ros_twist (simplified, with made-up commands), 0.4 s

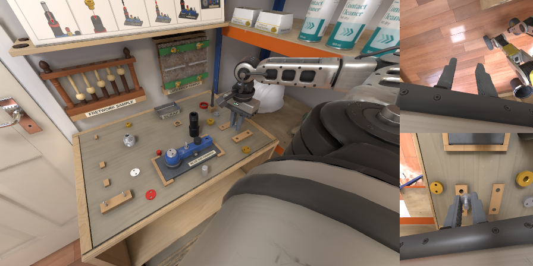R 283 -481 87, 1 0 -100, 100 -6 1, 17. L 311 309 239, 0 0 -100, -71 -70 0, 35. Base. Head -49 44. Camera 94 -62 473, 47 -54 -69, -75 -66 0

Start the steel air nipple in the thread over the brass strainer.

right_twist: {linear: {x: 0.065, y: 0.138, z: 0.029}, angular: {x: -0.01, y: 0.01, z: 1.59}}
right_gripper: {position: 0.008}
left_twist: {linear: {x: 0.000, y: 0.000, z: 0.000}, angular: {x: 0.00, y: 0.00, z: 0.00}}
left_gripper: {position: 0.035}
cmd_vel: {linear: {x: 0.000, y: 0.000}, angular: {z: 0.000}}
head: {pan: 0.00, tilt: 0.00}
